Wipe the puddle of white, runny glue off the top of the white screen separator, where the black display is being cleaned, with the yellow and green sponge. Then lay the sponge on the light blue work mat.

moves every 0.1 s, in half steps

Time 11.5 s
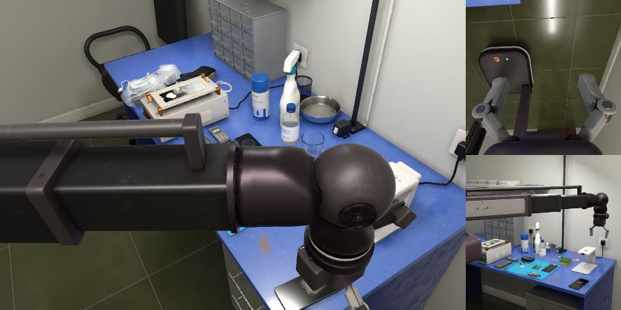C541 R522605303500600500550500413070e498556305

hold
R502500508503500497500
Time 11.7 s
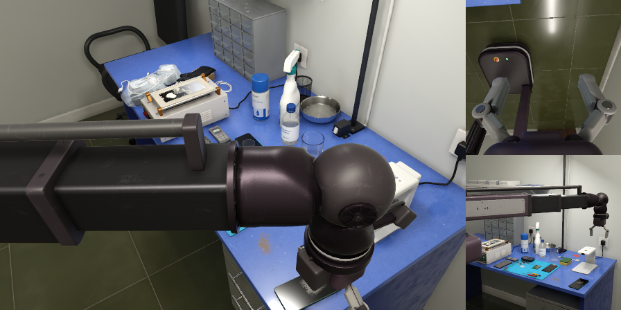C541 R522605303501600500550500413070e498556305

R505500522506500492500
R506498538508500485500
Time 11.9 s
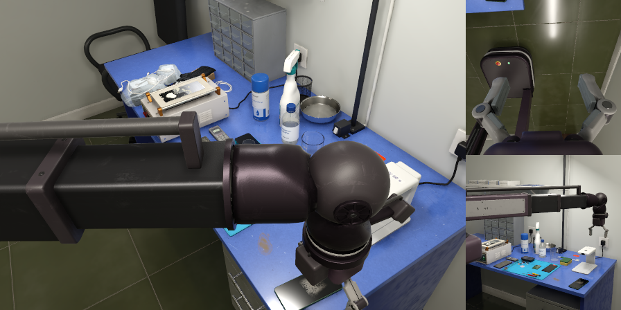C541 R523605306505600503550500413070e497556306

R509496556512500479500
R513492569515500474500
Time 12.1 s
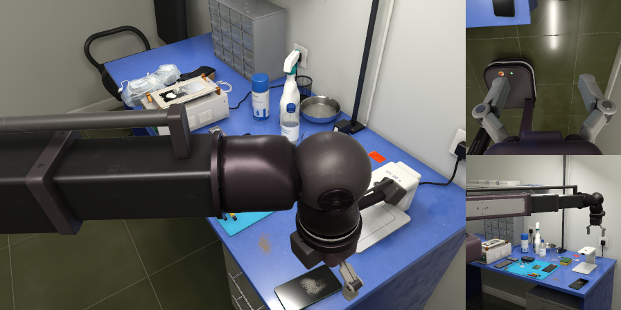C541 R524604313513599508550500413070e494556309

R516488579516500470500
R515484589518500469500
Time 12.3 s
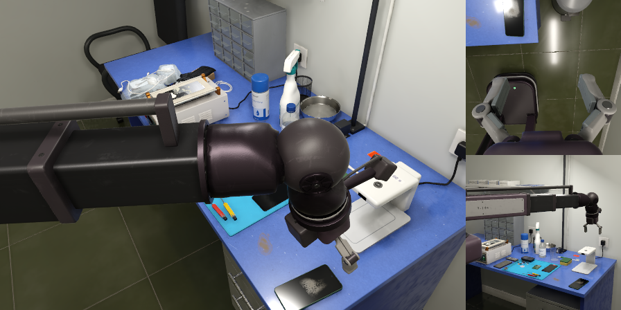C541 R526603322524596513550499413070e491556314

R515480596520500469500
R519478601518500471500
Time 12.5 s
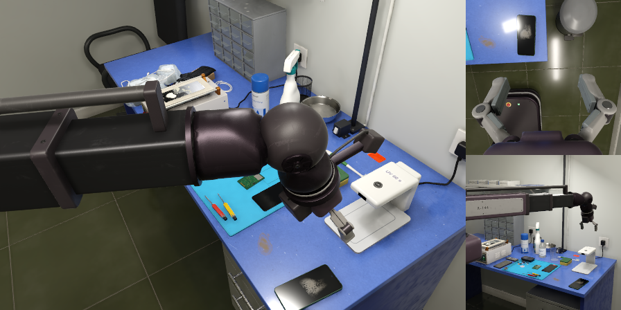C541 R528601332535592520550500413070e487556321

R519476603516500472500
R520476605515500474500
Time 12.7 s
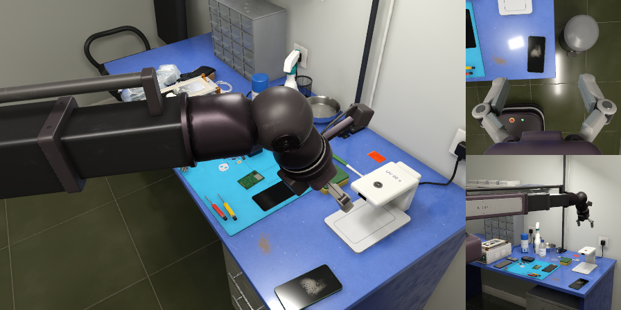C541 R530598344544587525550500413070e485556328

R518478605512500479500
R518482605510498484500
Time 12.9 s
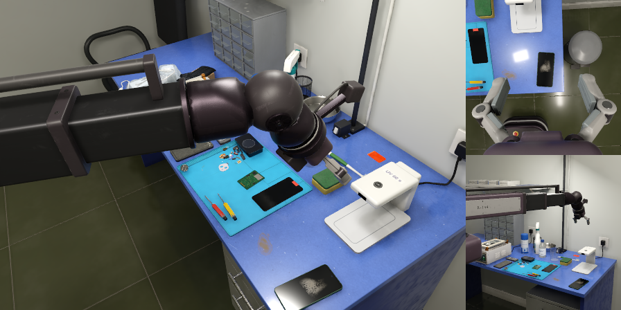C541 R532596355549582528550500413070e484556336

R518488605507498489500
R518494605
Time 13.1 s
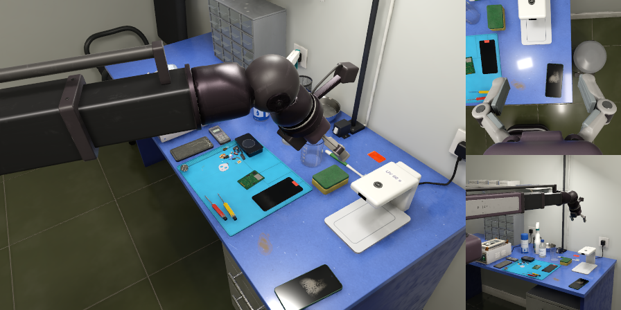C541 R534595366552580530550500414070e484556345

R516496606501500497500
R516498606501500497500
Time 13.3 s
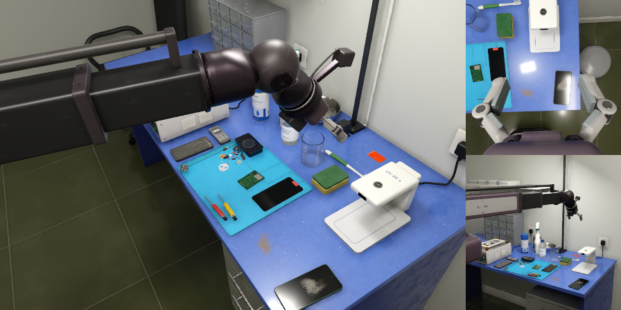C541 R536595378552580530550500413070e486556355

R516496604
R518498603501500497500
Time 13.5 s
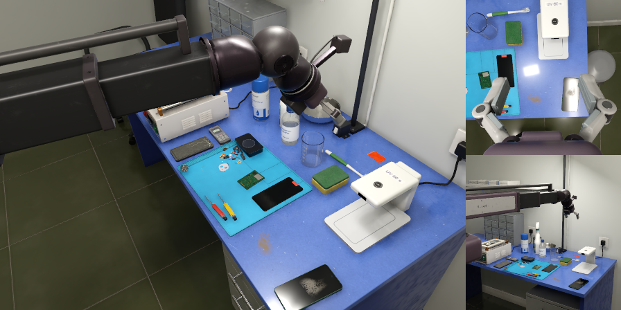C541 R538595389553579530550500413070e488556365

R518498605
R516498606502500499500
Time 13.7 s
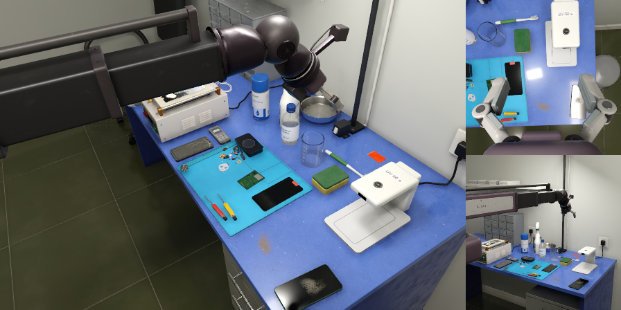C541 R540595401553579531550500413070e490556375

R516496606502500499500
R516496600
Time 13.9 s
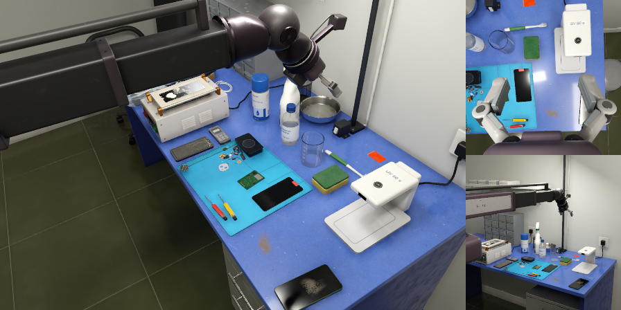C541 R541594412554579531550500413070e492556385

R516498591501498497500
R513498576
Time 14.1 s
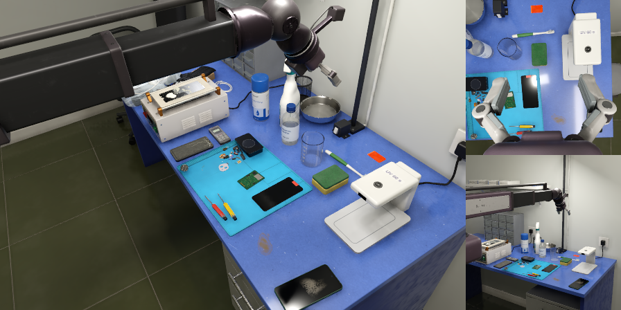C541 R543594422554578531550500414070e494556394

R510498558
R504498534
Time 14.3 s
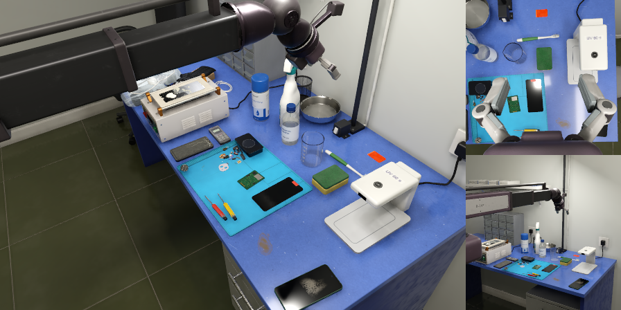C541 R544594428554578532551500414070e496556400

R500500515
hold
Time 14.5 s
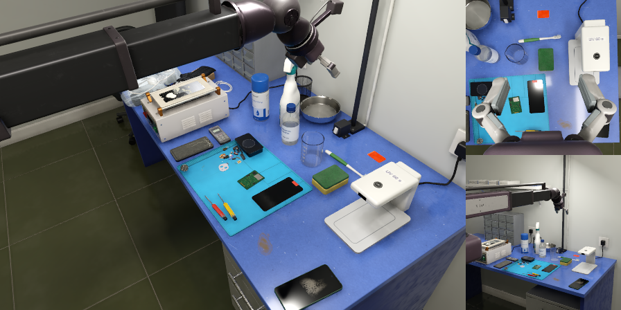C541 R544594428554578532551500414070e496556402

hold
hold
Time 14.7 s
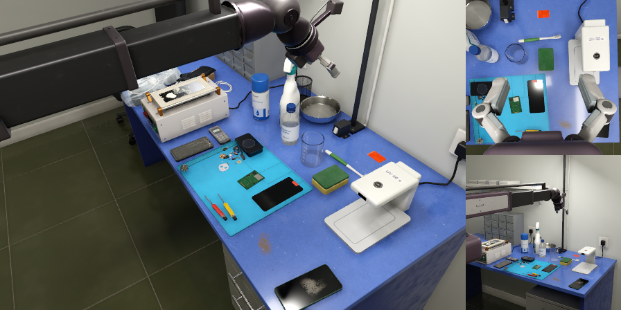C541 R544594428554578532551500414070e496556402

hold
R501506497e499508498
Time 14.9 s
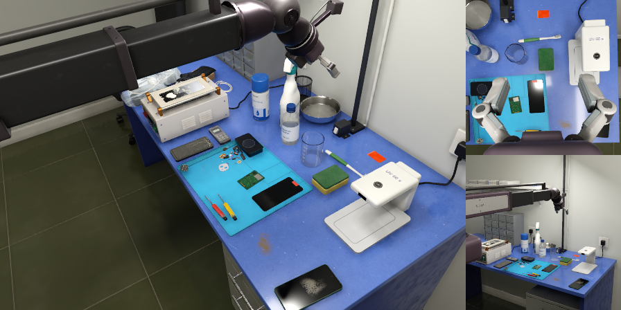C541 R544594428554578532551500414070e496556402

R502514499e500516500
R500522500e500522500
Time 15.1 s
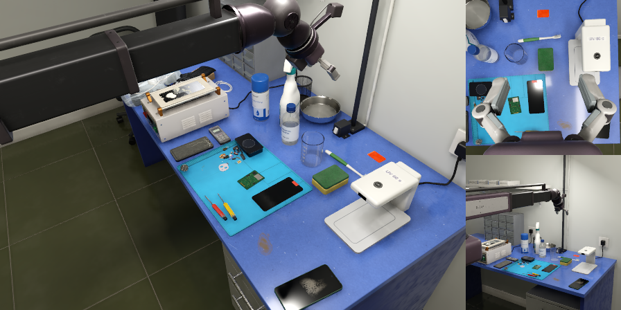C541 R544596428554578532551500414070e496558402

R500528500e498528501
R500534500e498534501
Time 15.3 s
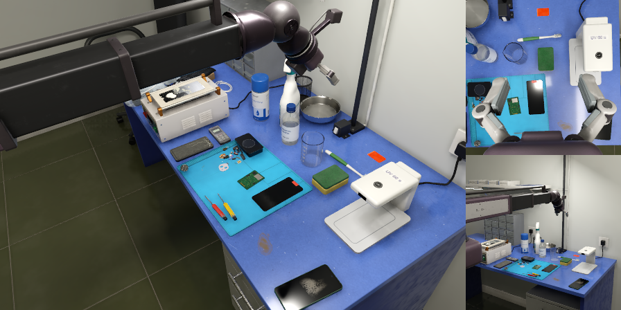C541 R544600428554578532551500414070e496561402

R500540500e500540500
R500546500e501542502
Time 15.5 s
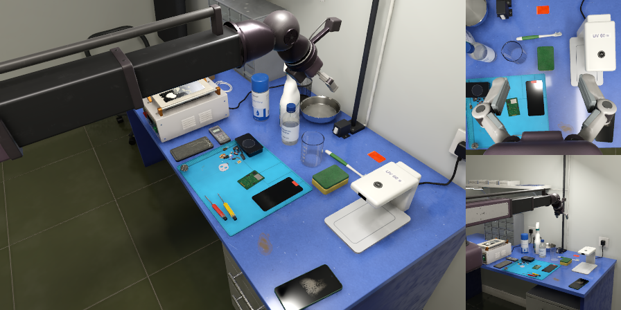C541 R544604428554578532551500414070e496565402

R500550500e503544501
R500556500e505544503
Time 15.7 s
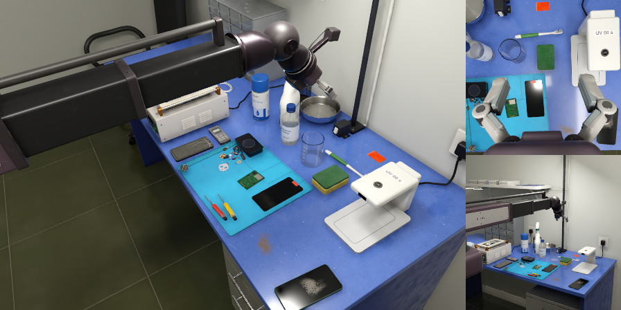C541 R544609428554578531551500414070e496570402

R500554500e503544503
R500552500e501544502
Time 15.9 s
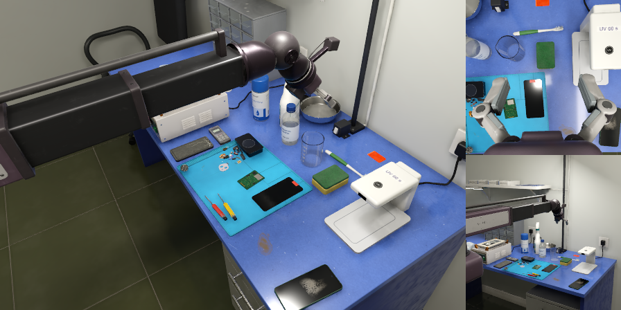C541 R544615428553579531551500414070e496575402

R500552500e501544502
R500552500e501544502
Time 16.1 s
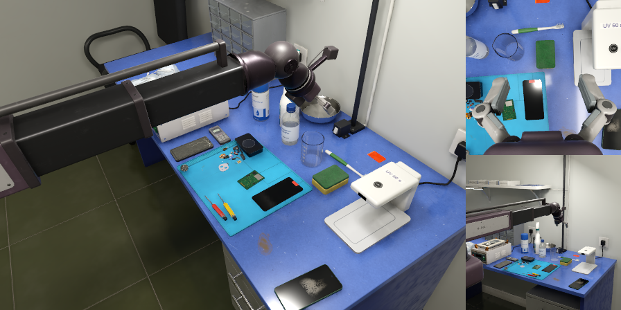C541 R544620428553579531551500414070e496580402

R500554500e501544502
R500554500e501544502
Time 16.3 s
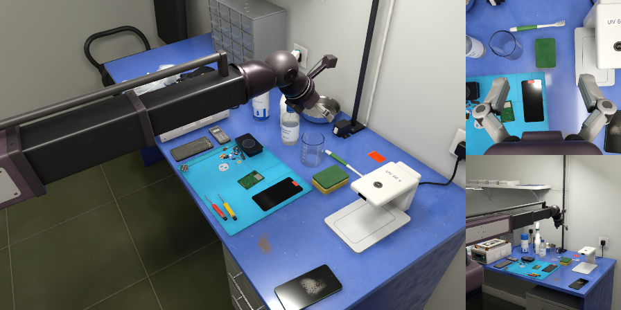C541 R544625428553579531551500414070e497585402

R500552500e500544500
R500552500e500544500
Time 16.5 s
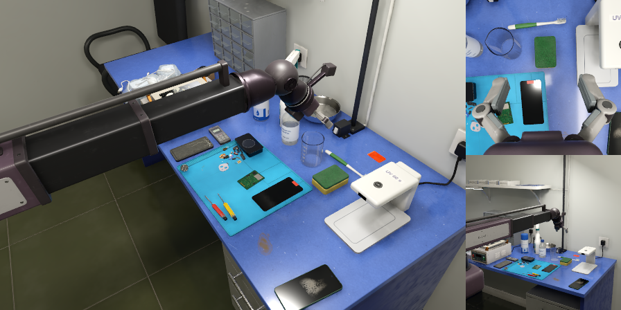C541 R544630428553579531551500414070e497590402

R500554500e500544500
R500554500e501544502
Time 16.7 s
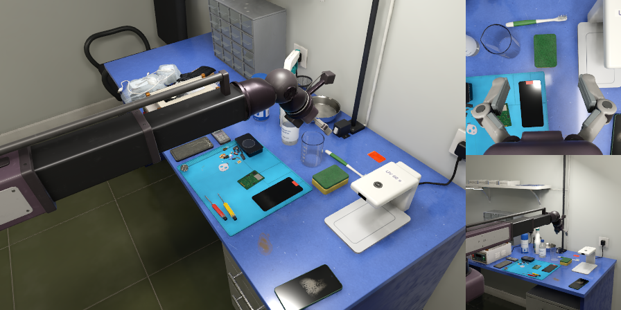C541 R544635428553579531551500414070e497595402

R500550500e500544500
R500552500e500544500
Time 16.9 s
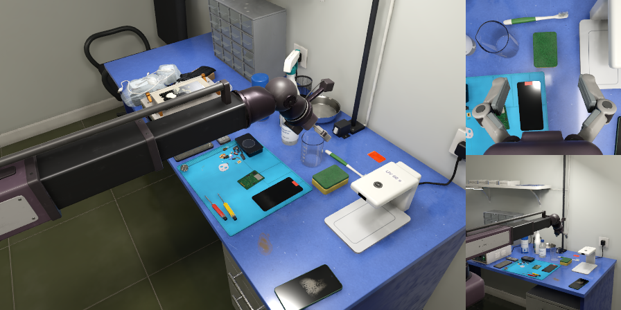C541 R544640428553579531551500414070e496600402

R500552500e500544500
R500554500e501544502
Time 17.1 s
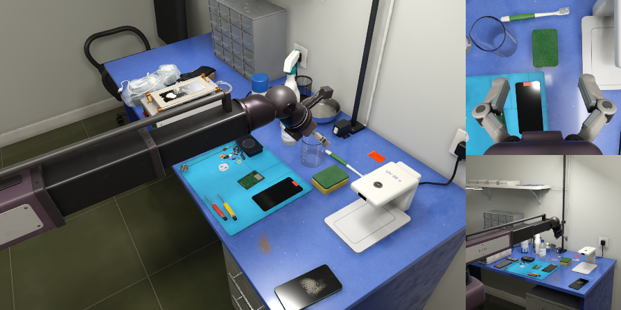C541 R544643428553579531551500414070e497605402

R500554500e501544502
R500554500e500544500
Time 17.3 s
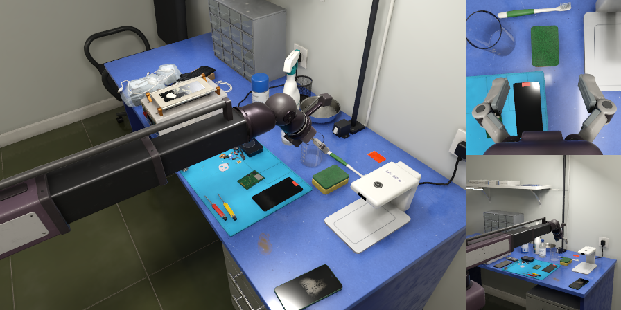C541 R544650428553579531551500414070e497610402

R500554500e500544500
R500552500e500544500
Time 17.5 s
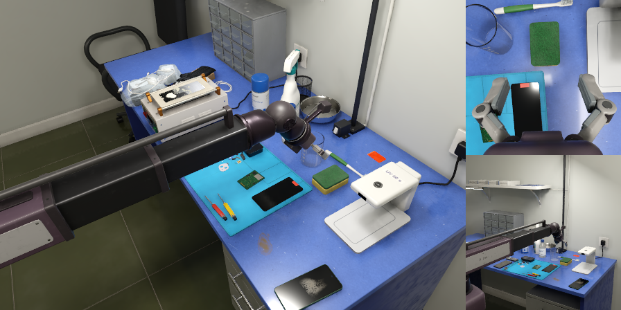C541 R544655428553579531551500414070e497615402

R500552500e500544500
R500552500e500544500
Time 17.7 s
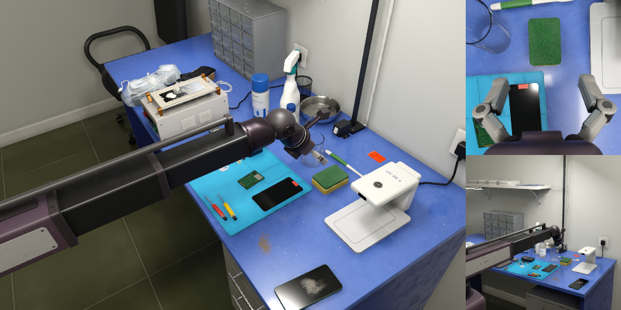C541 R544660428553579531551500414070e497620402

R500554500e500544500
R500552500e500544500
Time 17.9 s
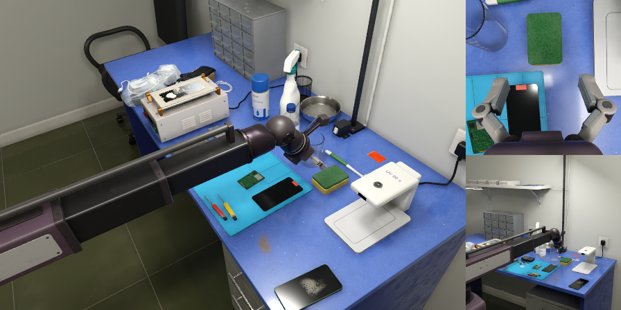C541 R544665428553579531551500414070e497625402

R500552500e500544500
R500552500e500544500
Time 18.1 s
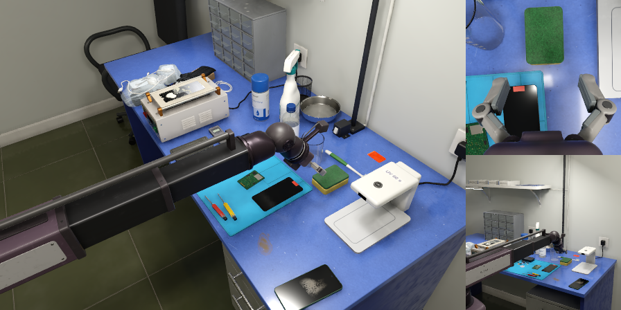C541 R544668428553579531551500414070e496630402

R500552500e500544500
R500552500e500544500
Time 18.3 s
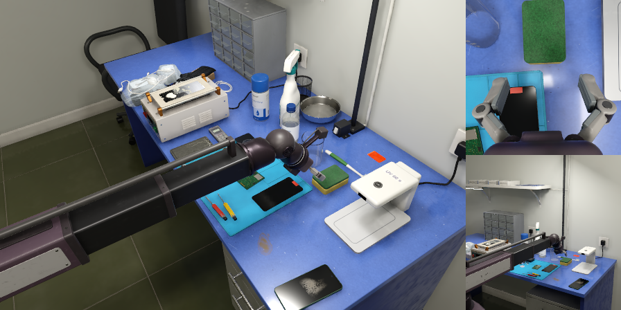C541 R544673428553579531551500414070e496635402

R500552500e500544500
R500552500e500544500
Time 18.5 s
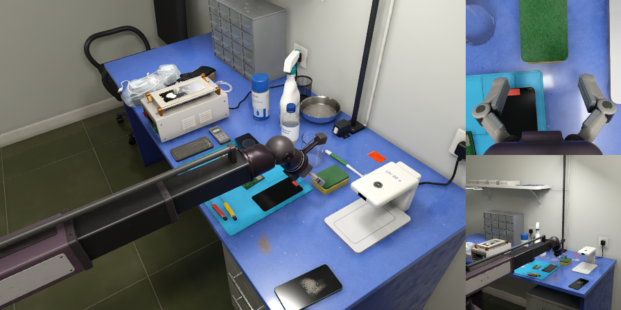C541 R544680428553579531551500414070e496640402

R500550500e500544500
R500546500e497544499
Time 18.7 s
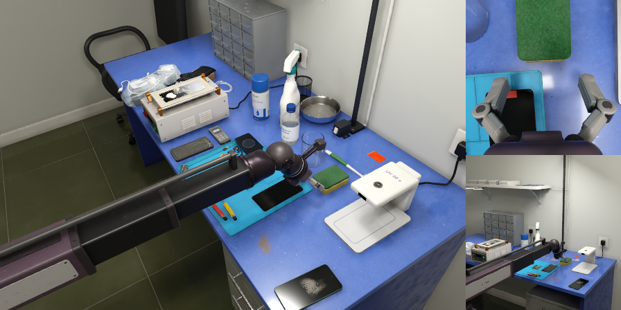C541 R544685428553579531551500414070e496645402

R499538498e495544497
R499530498e497532499
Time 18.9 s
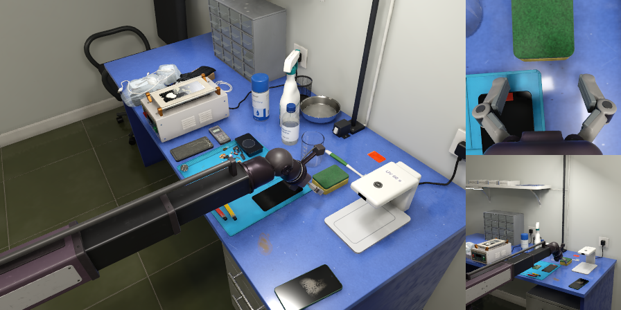C541 R544689428554578532551500414070e496650402

R500520500e500520500
R500510500e501512502
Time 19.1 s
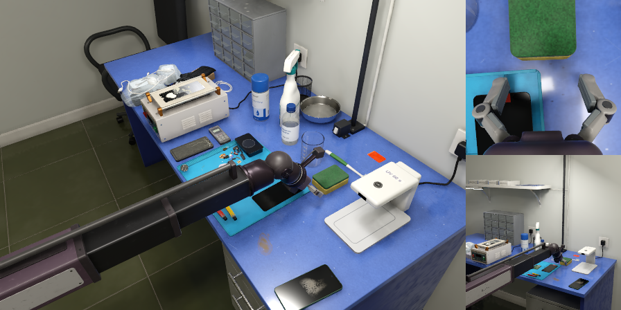C541 R544690428554578532551500414070e496652402

R500504500e500504500
hold
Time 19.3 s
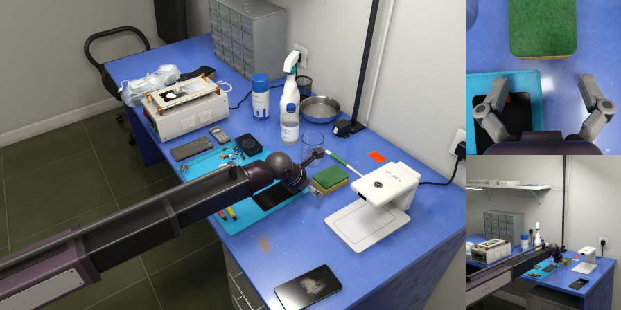C541 R544691428554578532551500414070e496653402

hold
R514500506500502500500
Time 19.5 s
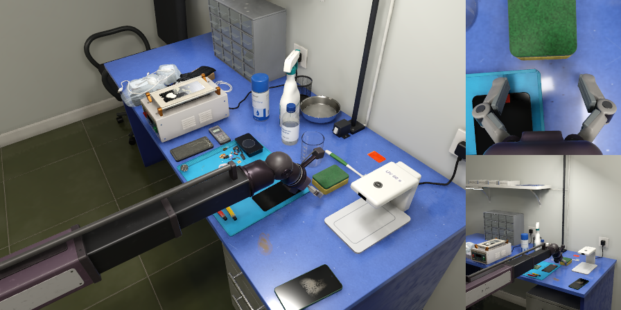C541 R544691428554578532550500414070e496653402

R528500514
R541502523
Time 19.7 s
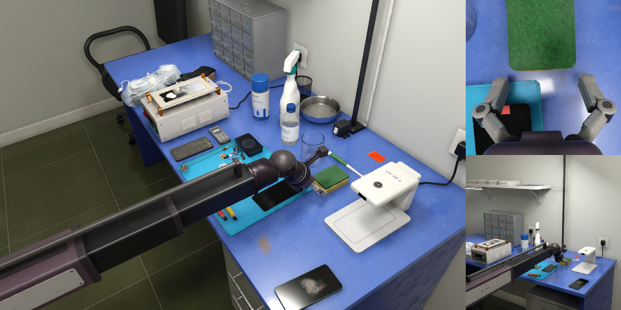C541 R548691430554578531550500413070e499653403

R548504527499500503500
R553508530497500505500
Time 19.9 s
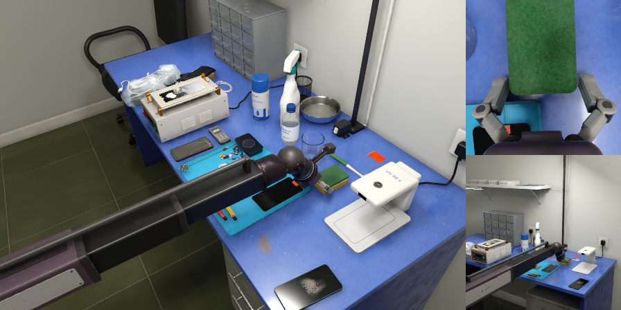C541 R554691433553579531550500413070e504653406

R551508528496500508500
R541506525495500506500
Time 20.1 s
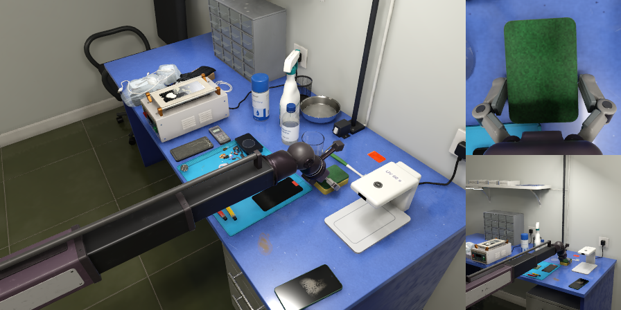C541 R558692436552580530550500413070e511653410

R531504518
R516502510501500502500
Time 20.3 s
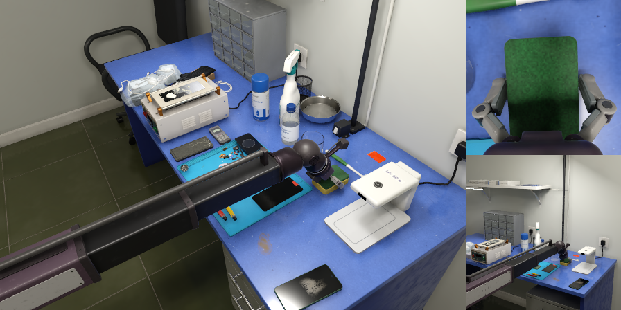C541 R562693438551581529550500413070e515653413

R505500503
R500498500500500500500
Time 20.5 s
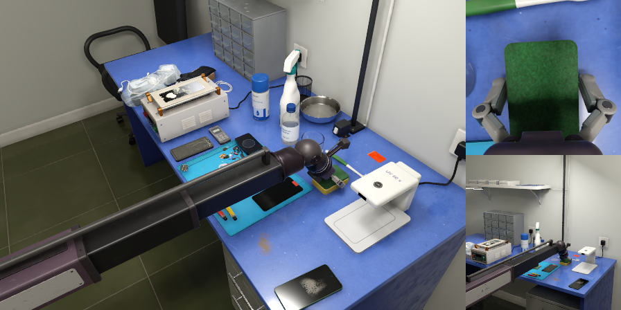C541 R562692438550582529550500413070e516653413

R500500500499500498472
R500500500
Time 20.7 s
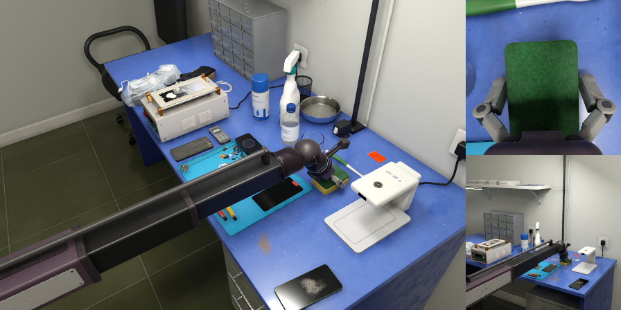C541 R562693438550581529550500413069e516653413

R500500500500500500500
hold
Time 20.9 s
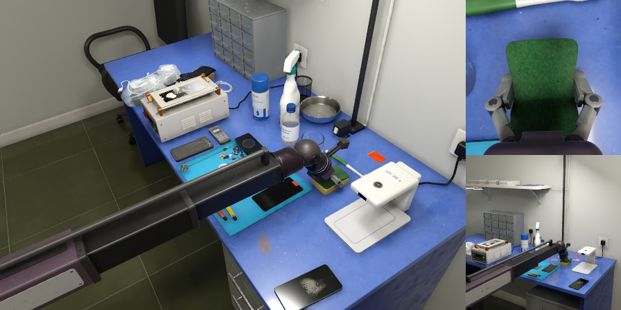C541 R562692438551581529550500413051e516653413

hold
R503502501500500500492
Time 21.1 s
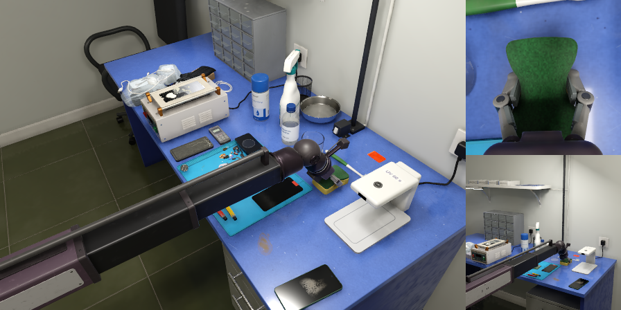C541 R562692438551581529550500413044e515653413

hold
hold
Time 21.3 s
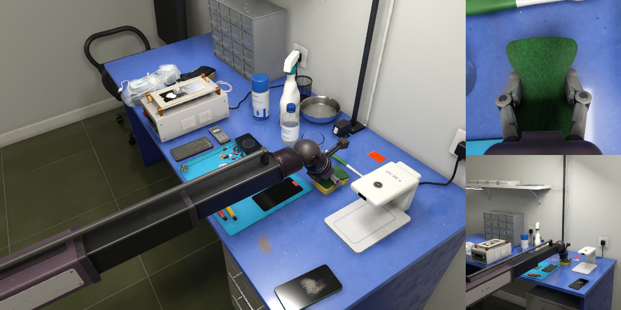C541 R562692438551581529550500413042e515653413

R503502501
hold
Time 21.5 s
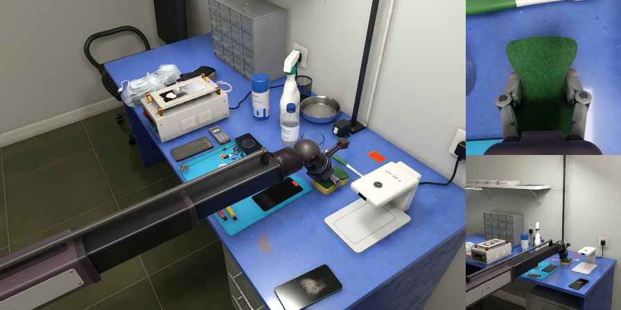C541 R562692438551581529550500413041e515653413

R503502501501500502510
hold
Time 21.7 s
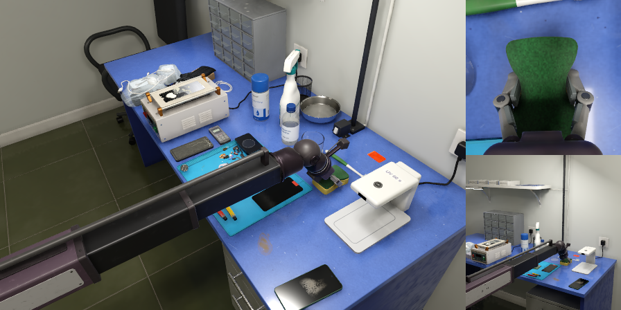C541 R562692438550581529550501413049e515653413

R503502501498500501495
R503500501498500501490
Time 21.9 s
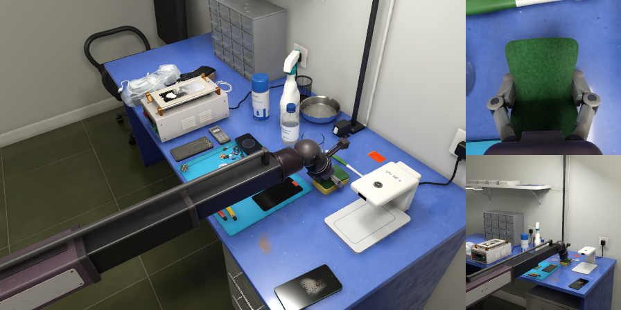C541 R562693438550581529550500413052e516653413

hold
hold
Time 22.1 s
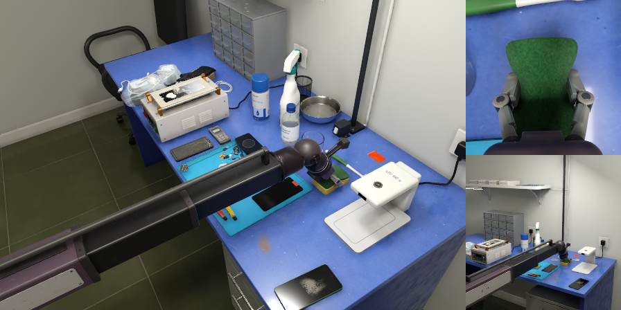C541 R562692438550582529550500413045e516653413

R502502499500500500494
hold
